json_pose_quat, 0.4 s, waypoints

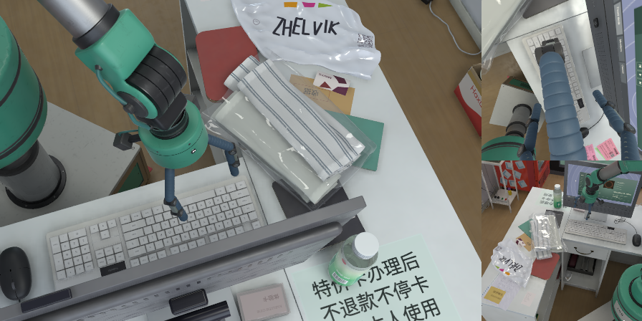R -10 -657 1052, -2 -21 -98, -35 -92 20, 128. Camera -318 -881 1969, 38 17 -91, 45 -89 2
{"arm": {"position": [-0.010, -0.657, 1.052], "rotation": [0.103, 0.979, -0.178, 0.010], "gripper": 0.128}}

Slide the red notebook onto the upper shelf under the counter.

{"arm": {"position": [0.042, -0.621, 1.038], "rotation": [0.185, 0.923, -0.329, 0.069], "gripper": 0.111}}
